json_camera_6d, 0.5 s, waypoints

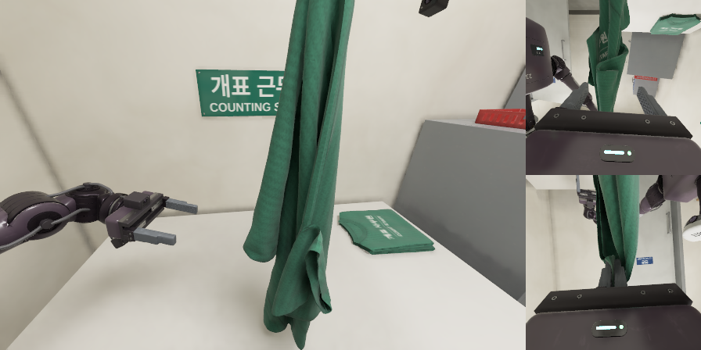R 77 -240 215, -87 49 -3, 25 40 -88, 4. L -175 102 392, 98 20 -1, 9 -41 91, 90. Base. Head 3 24. Camera 651, 0 -91 -41
{"right": {"position": [0.077, -0.240, 0.215], "rotation": [0.426, 0.772, 0.472, 0.253, 0.399, -0.881], "gripper": 0.004}, "left": {"position": [-0.175, 0.102, 0.392], "rotation": [-0.175, 0.891, 0.419, 0.087, -0.409, 0.908], "gripper": 0.090}, "base": [0.000, 0.000, 0.000], "head": [0.054, 0.418]}

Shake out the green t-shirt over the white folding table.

{"right": {"position": [0.077, -0.240, 0.214], "rotation": [0.424, 0.775, 0.469, 0.246, 0.400, -0.883], "gripper": 0.006}, "left": {"position": [-0.162, 0.121, 0.392], "rotation": [-0.071, 0.883, 0.463, 0.044, -0.461, 0.886], "gripper": 0.090}, "base": [0.000, 0.000, 0.000], "head": [0.052, 0.420]}
